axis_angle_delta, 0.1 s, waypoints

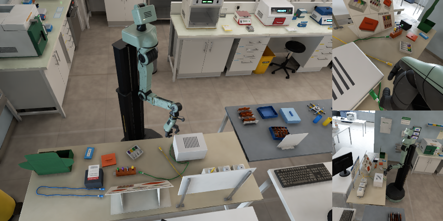R 431 -97 107, 36 18 -91, -41 -85 -33, 14, tips 22 33 129, 23 80 131, 8 52 89, -13 48 80. Base. Camera 893 -1016 1571, -34 56 -75, 82 58 6

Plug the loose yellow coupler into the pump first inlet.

position: -2.2 -2.5 1.1; rotation: 0.16 0.15 0.98 20.5; gripper: 1.5; thumb: 0.0 0.1 0.0; index: 0.0 0.1 0.0; middle: -0.1 0.0 0.0; ring: 0.0 0.0 0.0
